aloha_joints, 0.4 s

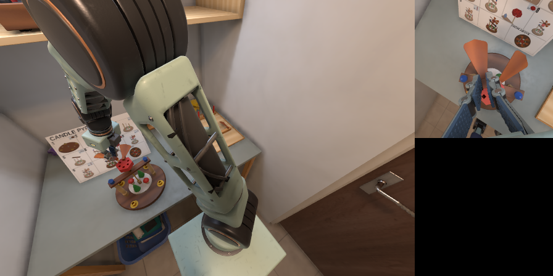R joints -33 19 -9 111 17 33 -31, 490 258 299, 23 23 -94, 70 -72 0, 11. Torso joints 435. Base. Camera -13 93 789, 56 -36 -74, -53 -85 0
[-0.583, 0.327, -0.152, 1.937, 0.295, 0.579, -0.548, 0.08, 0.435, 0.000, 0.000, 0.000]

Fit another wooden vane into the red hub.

[-0.565, 0.332, -0.139, 1.944, 0.312, 0.567, -0.579, 0.06, 0.435, 0.000, 0.000, 0.000]
